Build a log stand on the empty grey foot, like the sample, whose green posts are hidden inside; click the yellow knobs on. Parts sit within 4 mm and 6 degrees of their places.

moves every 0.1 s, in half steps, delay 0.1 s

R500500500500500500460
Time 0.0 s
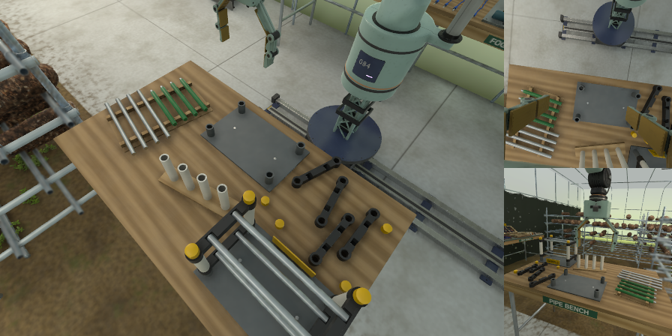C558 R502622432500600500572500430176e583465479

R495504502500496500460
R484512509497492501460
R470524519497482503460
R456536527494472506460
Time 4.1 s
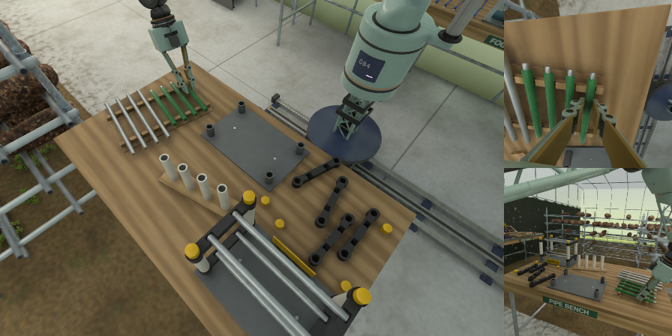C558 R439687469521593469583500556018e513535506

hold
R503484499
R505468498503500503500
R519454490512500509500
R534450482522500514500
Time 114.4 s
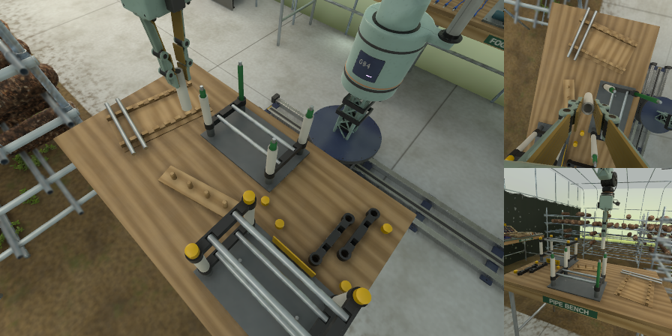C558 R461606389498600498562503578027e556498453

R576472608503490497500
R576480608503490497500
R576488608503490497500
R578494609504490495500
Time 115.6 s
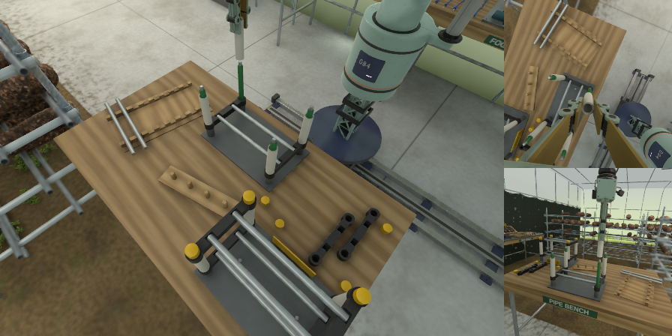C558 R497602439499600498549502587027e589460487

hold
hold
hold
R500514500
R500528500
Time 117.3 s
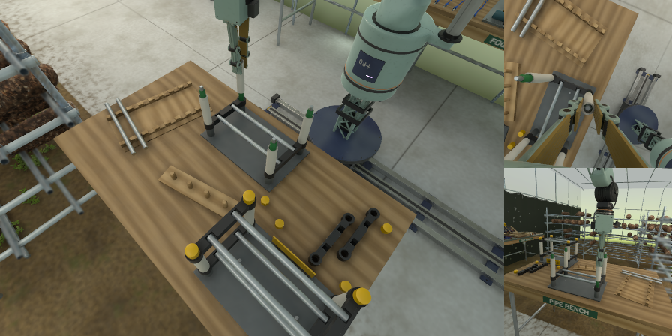C558 R497640439500600499549501587027e572472479

R500530500
R500516500
R500506500
hold
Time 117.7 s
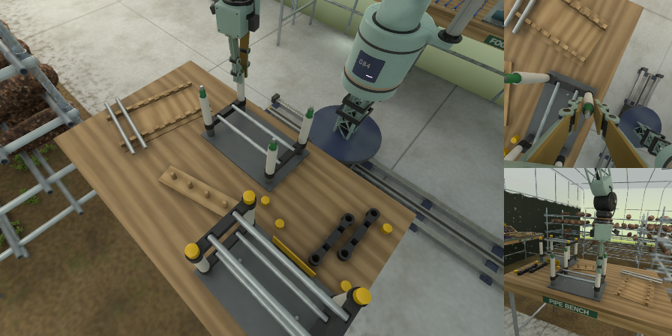C558 R497648439500600498549501587027e568476477

hold
R500502500500500500521
hold
hold
hold
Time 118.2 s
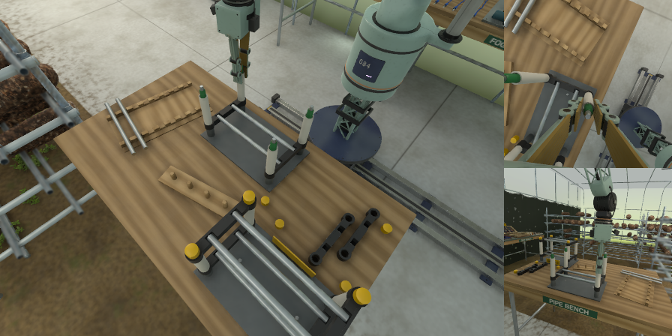C558 R497648439500600498549502587029e568476477

hold
hold
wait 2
R500480500
R501458496500498500500
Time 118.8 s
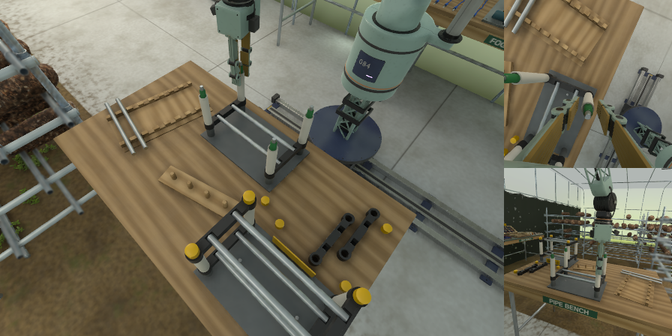C558 R497648439500600498549502587048e568476477

R509424488500496500500
R518406474500492500500
R533402450500486500500
R549414428500480500500
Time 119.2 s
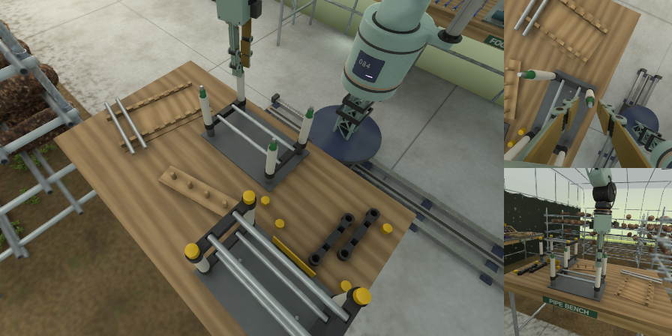C558 R499635437499600498546502589048e576470479

R562444405501474498500
R572468394501470498500
R576496385501468498500
R577514385501466498500
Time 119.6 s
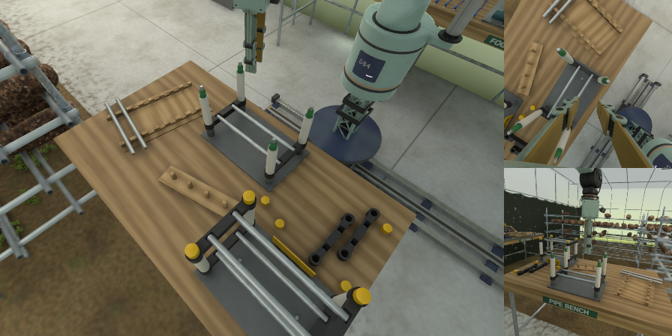C558 R510621420499600499531502595048e588464474

R577526387499468497500
R575536387497468497487
R576540389497468497500
R574546390497468497500
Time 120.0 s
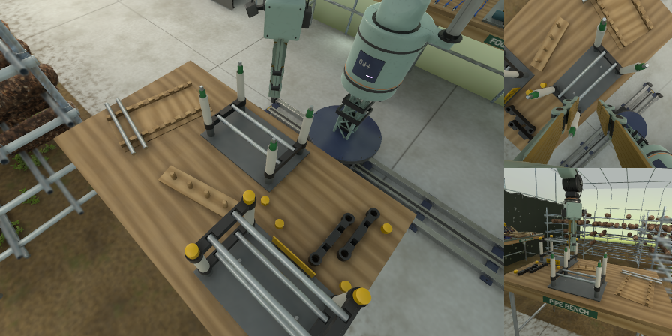C558 R526626397499600500508500600048e593467460

R573550392496470499500
R572554394496470499500
R572556394496470499500
R570560394496470499500
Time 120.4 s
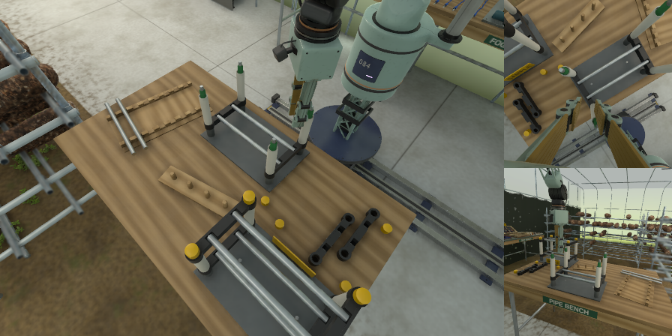C558 R540635375500600501486499599035e597474444

R571562396496470499500
R571562398496470499500
R569564397496472499500
R569566397496472499500
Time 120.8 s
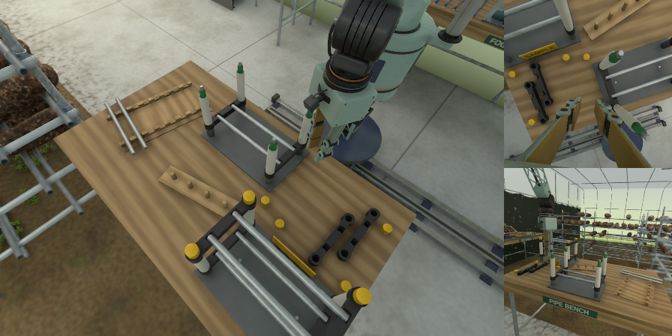C558 R554647354500600501466499594035e601484428

R569566397496470499500
R569566397496470499500
R569566397496472499500
R569566397494472498500
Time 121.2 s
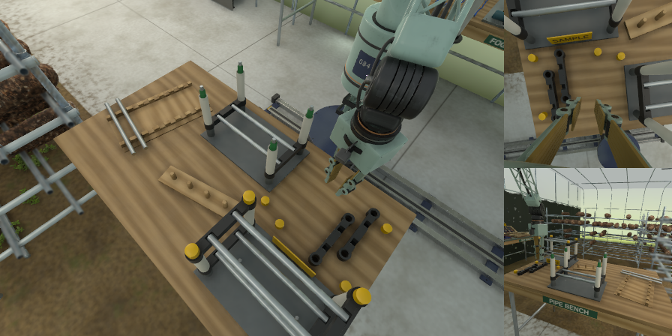C558 R568660333500600502447498585035e606497411

R566564405494474500500
R558560415494476500500
R545546435496482501500
R530536453496486499500
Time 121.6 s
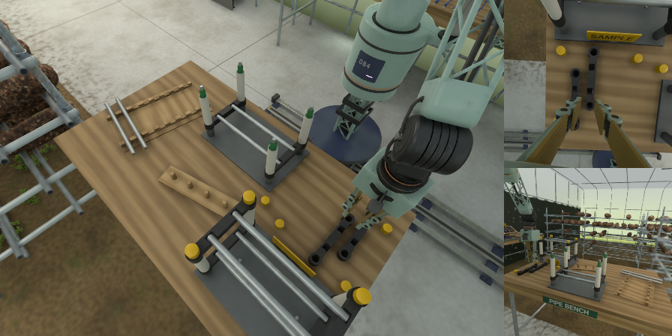C558 R581672314500600502433499574035e613511397

R516524474
R509516486494496498500
hold
hold
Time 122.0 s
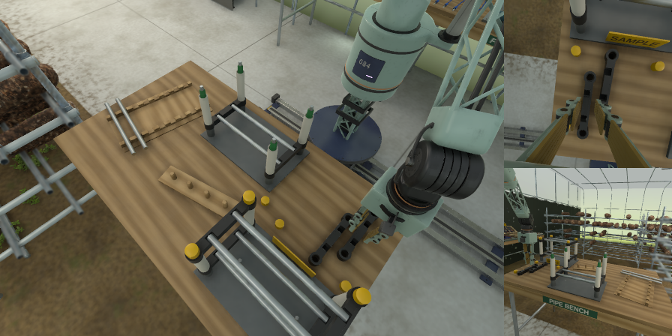C558 R585677307500600501428499569035e615517392

hold
R502518501
R502536501
R500550500
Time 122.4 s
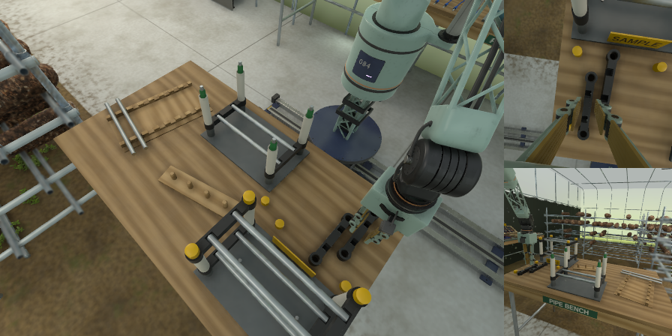C558 R586678307500600500428501569035e615517392

R500546500
R500534500
R500522500
R500508500
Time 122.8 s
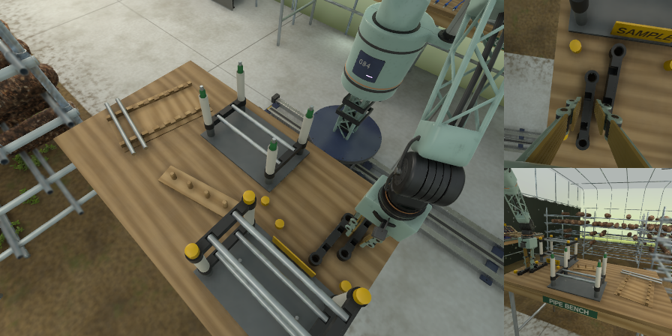C558 R586687307501600500428500569035e614523389

hold
hold
R500500500500500500465
hold
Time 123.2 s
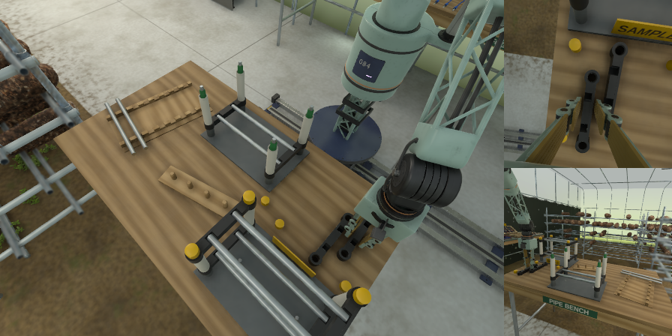C558 R586688307501600500428501569035e613523389

hold
hold
hold
hold
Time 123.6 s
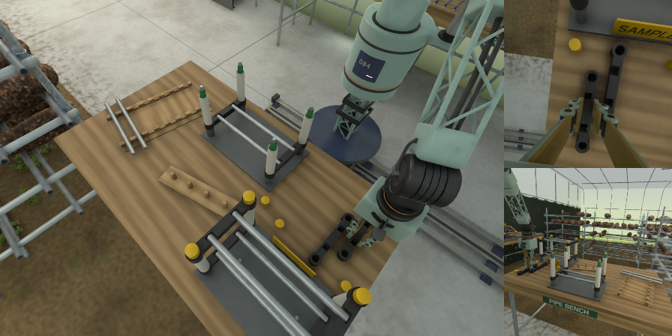C558 R586689307501600500428501569023e613523388

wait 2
R499484502500502500500
R496468505500506500500
R490452516500520500500
R482448526502534501500
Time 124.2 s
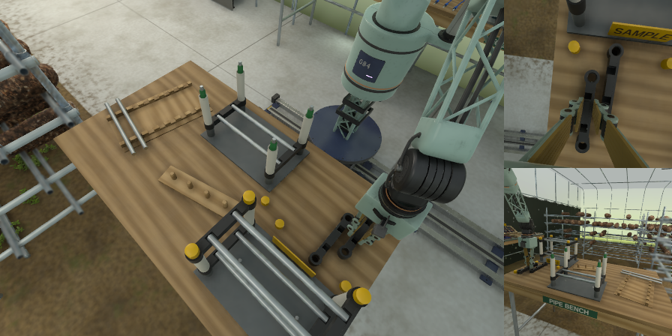C558 R585684308500600499430501572023e614521390

R474440537502548501500
R467434545502558501500
R463434548501566498500
R465434551503570499500
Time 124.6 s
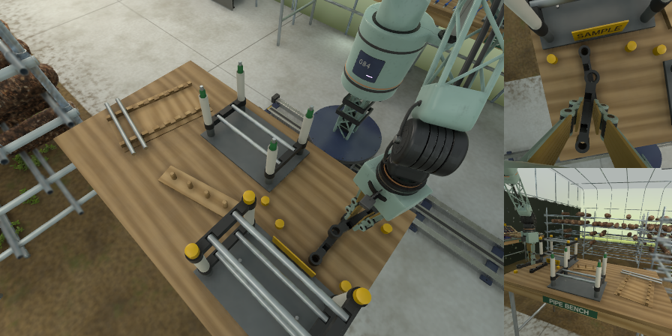C558 R580672316500600499460501592023e612510397

R464436553503570499500
R462438552504568499500
R462438552503568499500
R463440550503568499500
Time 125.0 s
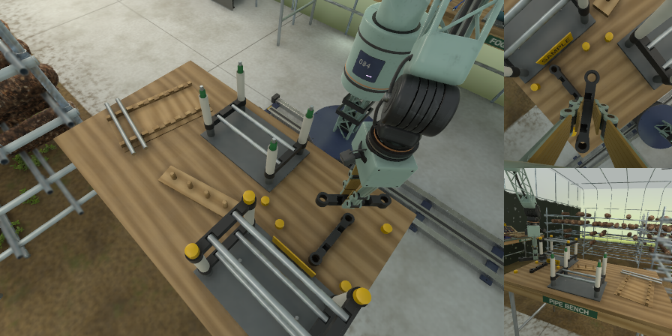C558 R572659326500600498509502600023e609499408

R464440553503568499500
R465442551504568499500
R464444553504570499500
R464444553504570499500
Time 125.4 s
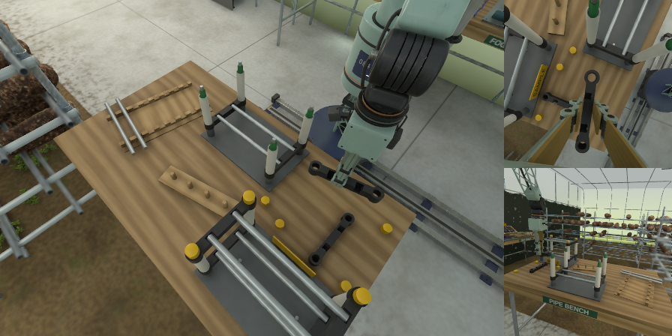C558 R565647337500600499556501583023e607489418

R462444552502568501500
R463446550502568501500
R463446550502568501500
R465448551503568499500
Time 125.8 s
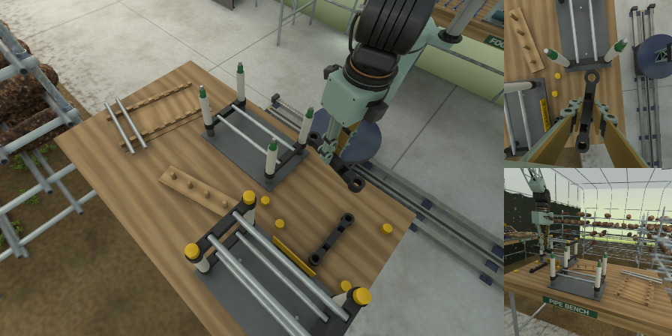C558 R557636348500600499589501546023e606481429

R465452551503568499500
R465454551503570499500
R464456553502570501500
R462460552502568501500
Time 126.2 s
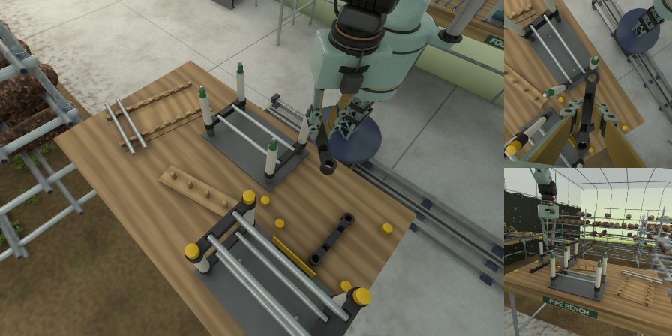C558 R550626359500600499600500498023e604474439

R463466550502568501500
R463474550503568499500
R468486548503564499500
R472498541502554501500
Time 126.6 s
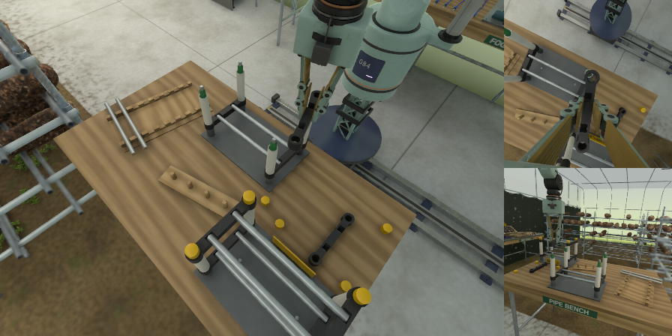C558 R543619369500600499587500451023e603470447

R479518529502538501500
R487528519502524501500
R493528508502512501500
R499518502
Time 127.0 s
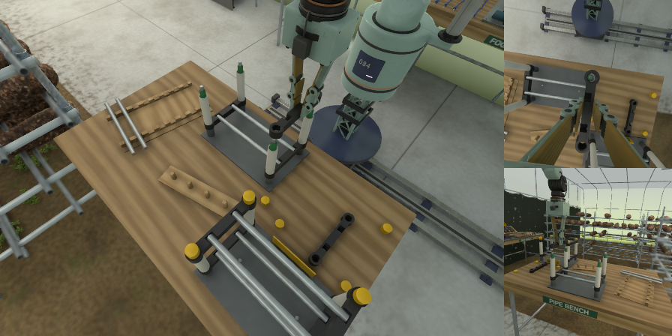C558 R539623375500600500572499431023e600469450

R500508500
hold
hold
R502512501
R502526501
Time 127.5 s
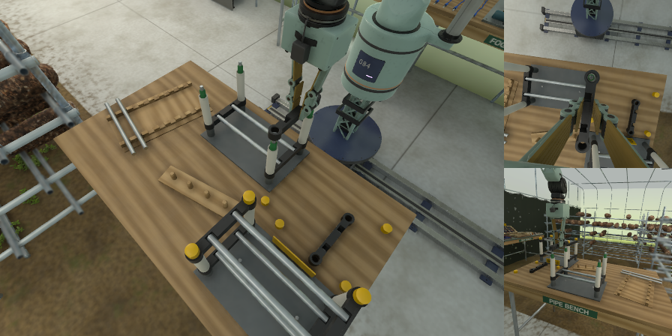C558 R539625375500600500572500430023e599470449

R500538500
R500540500
R500540500
R500538500
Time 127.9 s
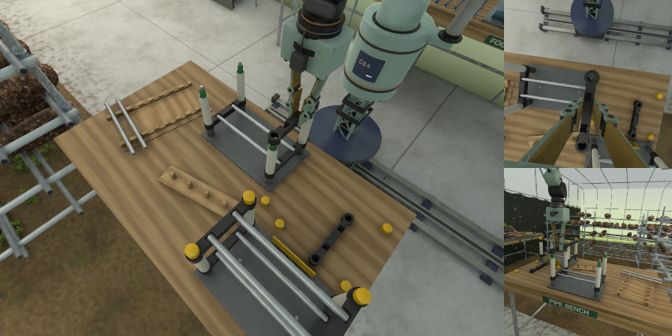C558 R539631375500600500572500430023e597473446

R500528500
R502520501
hold
R500502500
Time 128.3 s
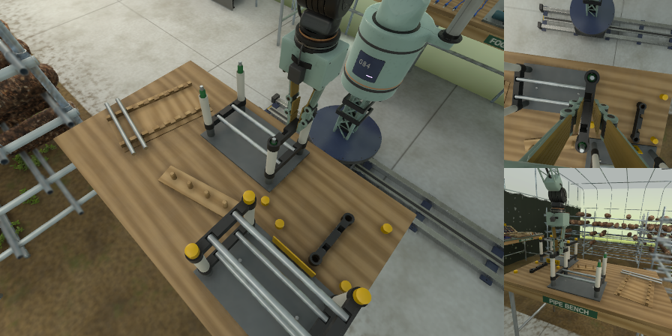C558 R539638375500600500572500430023e595475444

hold
hold
R500500500500500500512
hold
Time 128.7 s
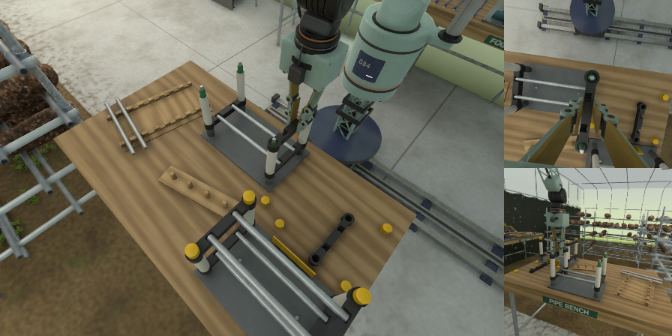C558 R539638375500600500572500430023e595475444

hold
hold
hold
hold
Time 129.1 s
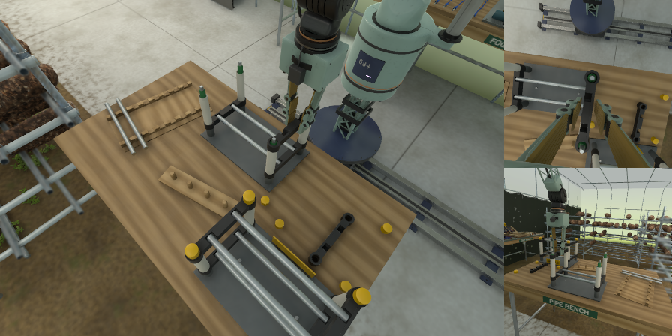C558 R539638375500600500572500430035e595475444

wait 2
R501482496
R504462489
R514448467
R524456440
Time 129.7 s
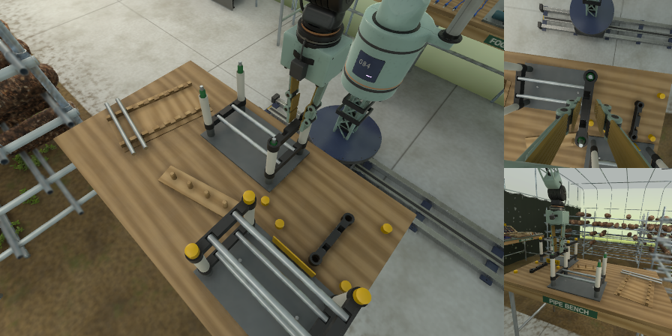C558 R540633374500600500572500430035e597474445

R536480407
R545504387
R549530375500502500500
R549542375498502499511
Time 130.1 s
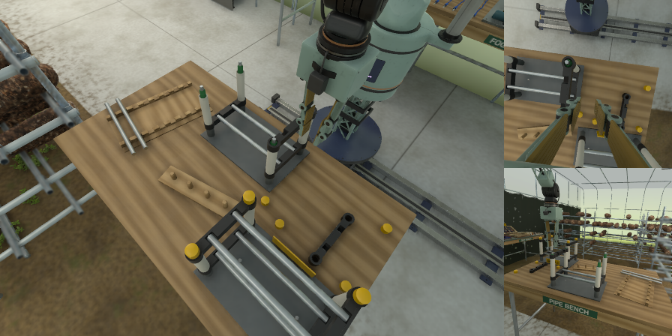C558 R547630354500600501572501430035e601477437

R548552379
R547558381
R546568385
R542578390496500501500
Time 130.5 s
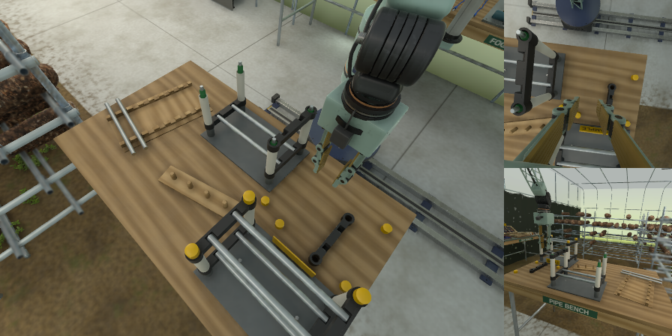C558 R557640330500600502571501430046e603491419

R540592402
R536602413
R527610431
R518610449
